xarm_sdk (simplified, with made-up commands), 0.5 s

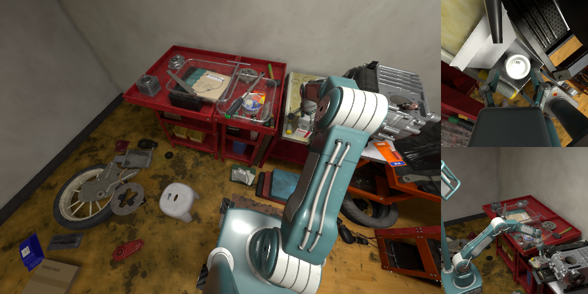R 653 -90 891, 14 -36 -92, -76 -64 13, 50. Base. Head 18 58. Camera 8 176 1468, 50 16 -85, 31 -95 0
arm.set_servo_cartesian([652.7, -89.6, 890.8, 171.7, -21.6, -46.7])
arm.set_gripper_position(605)
base.move(0.0, 0.0, 0.0)
head.move(18.1, 58.0)

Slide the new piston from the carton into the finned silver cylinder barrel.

arm.set_servo_cartesian([644.8, -97.8, 877.1, 180.4, -11.3, -48.8])
base.move(-0.1, 0.0, 0.0)
